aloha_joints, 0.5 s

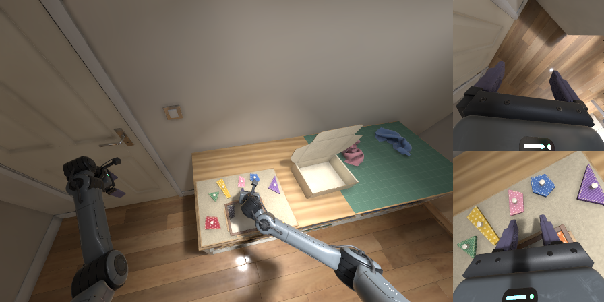R joints 16 30 -56 94 21 -65 -124, 524 -191 88, 61 -19 -77, -29 -96 0, 46. L joints 38 10 18 64 1 -99 96, 622 441 220, 9 -3 -100, -88 -47 -7, 94. Torso joints 634. Camera 232 -14 898, 59 -11 -80, -19 -98 0
[0.667, 0.181, 0.314, 1.119, 0.024, -1.726, 1.679, 1.00, 0.276, 0.520, -0.973, 1.641, 0.372, -1.137, -2.170, 0.49, 0.634]

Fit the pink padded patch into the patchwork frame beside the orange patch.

[0.666, 0.180, 0.315, 1.120, 0.024, -1.727, 1.679, 1.00, 0.499, 0.289, -1.143, 1.312, 0.608, -1.306, -2.069, 0.49, 0.634]
